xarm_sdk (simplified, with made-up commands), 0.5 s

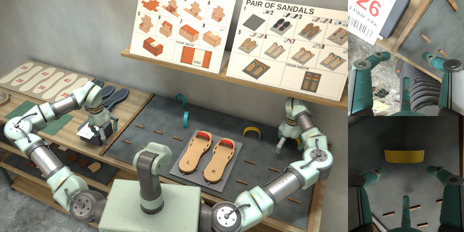R 548 -496 51, 6 -5 -100, -93 -35 -4, 97, tips 0 -57 146, 49 29 147, -49 28 147. L 453 297 125, 8 -7 -99, 73 -67 10, 77, tips 0 47 146, 40 -23 147, -40 -23 147. Base. Camera -485 -149 1076, 75 11 -65, 13 -99 -2
right.set_servo_cartesian([548.2, -495.8, 51.0, -177.7, -3.7, -69.5])
right.set_gripper_position(582)
right.move_thumb(0.0, -57.0, 146.5)
right.move_index(48.9, 28.6, 146.5)
right.move_middle(-48.8, 28.2, 146.5)
left.set_servo_cartesian([453.2, 296.9, 125.4, 174.2, -0.2, 47.6])
left.set_gripper_position(460)
left.move_thumb(0.0, 46.9, 146.4)
left.move_index(40.4, -23.1, 146.7)
left.move_middle(-39.9, -22.9, 146.5)
base.move(0.0, 0.0, 0.0)

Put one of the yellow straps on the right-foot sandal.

right.set_servo_cartesian([561.1, -511.3, 52.4, -177.8, -3.9, -70.3])
right.set_gripper_position(584)
right.move_thumb(0.0, -57.2, 146.4)
right.move_index(49.2, 28.7, 146.5)
right.move_middle(-49.0, 28.5, 146.5)
left.set_servo_cartesian([453.0, 297.2, 125.4, 174.1, -0.1, 47.6])
left.move_index(40.1, -22.9, 146.7)
left.move_middle(-39.8, -23.5, 146.6)
base.move(-0.1, 0.1, 0.0)
